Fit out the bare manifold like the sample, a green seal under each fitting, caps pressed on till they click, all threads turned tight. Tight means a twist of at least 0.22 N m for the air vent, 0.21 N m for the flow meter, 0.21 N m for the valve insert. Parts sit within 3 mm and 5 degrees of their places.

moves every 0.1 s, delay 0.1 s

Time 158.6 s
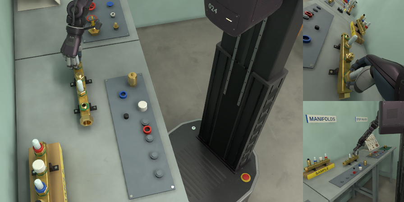C553 R432758484500600501459501409023t511520604i520556605m505557605r492534551l482533546e473663532

R501499498499531501500t505525492i498487496r500500498l500501498e494491495
R501499498500535500500r500501498
R501499498501543499500t506525491
R500499498501549500500
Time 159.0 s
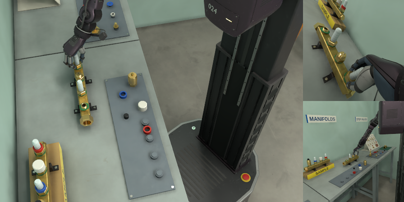C553 R432758484500600499419499441023t510521604i520555605m505557605r492534549l482534544e471659530

R500499498501551500500
R500499498500552500500r499501499l500501499e489510475
R500499498500553500500
R500499498500553500500
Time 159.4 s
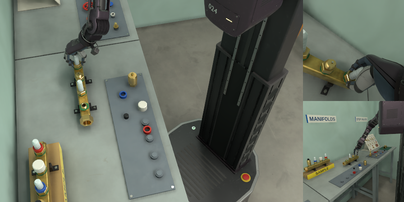C553 R432758484500600500402500520023t511521604i521556605m505557605r492535548l482535543e466663520

R500499499500553500500e490510469
R500499499500552500500
R500499499501553499500e492507466
R501500500501552499500t511524491m499488495r500501499e491500463
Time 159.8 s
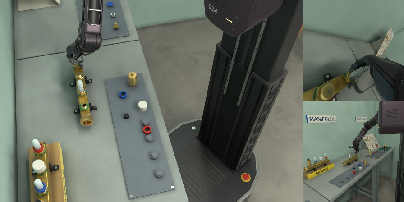C553 R431758484500600500436500576022t507521604i521555605m505557605r491535547l482535543e464666511

R501499500500552500500e491497462
R502498499500541500500t517524492i496487495e495498473
R502498499500522500500t521524492
Rt515525493i496487496m499485495
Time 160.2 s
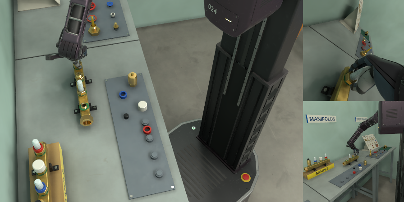C553 R431758484500600500503500600021t501522602i522554605m505558605r491536547l482535543e460666496

Rt504526491
Rt500527491i498489497
Rt501514496i499494498m500491497
Rt502500500i500500499m500500499
Rt502497500i499503500m500502500
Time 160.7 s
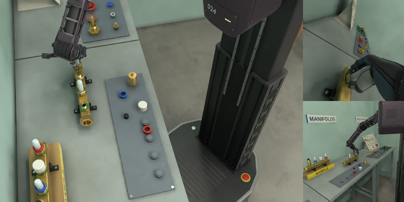C553 R430758484500600500506500600021t508522604i521553605m504559606r491536547l482535543e460666496

Rt502496500i499504500m500504500
R504498500500496499500t501490500i500511500m500510500r500500501l500500501
R503495500499490500500t502489500i499513499m500510499r500497503l500500503
R501489500499482500500t502493501i499510500m501505500r500499504l500499503
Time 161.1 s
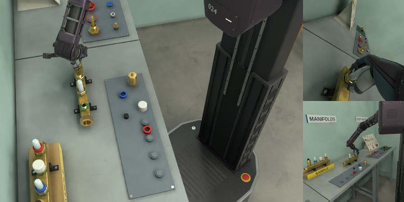C553 R431757484500600500504500600033t510516604i521560605m505564606r491536547l482535543e460666496

R501484500500473500500i499504500r500498504l501498505
R502480499500463500500t501500500r500500505l500499503e499477522
R503476499500455501500m500499500e501474528
R506475499501452502500l500500501
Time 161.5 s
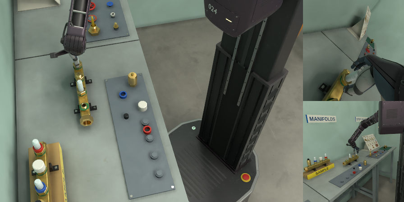C553 R431751484500600500467500594047t512509605i520570605m505569606r492534552l482534548e460659504

R510477498501450503500i500499500r500500502e512487543
R515481497501450505500e519497549
R521484496502451509500l501500501e524504549
R530490495504455515500e523509539
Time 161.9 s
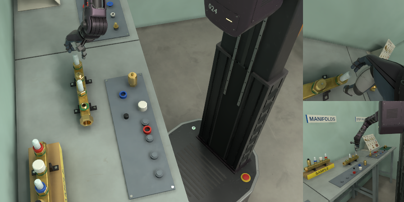C553 R435742484496600500413496549046t512510604i520569605m505569606r491534555l482534549e464653521

R542496493506459523500e519519525
R542501491504470521500l500499501e517525517
R533503492501483512500e519526516
R522505495501492505500e519522516
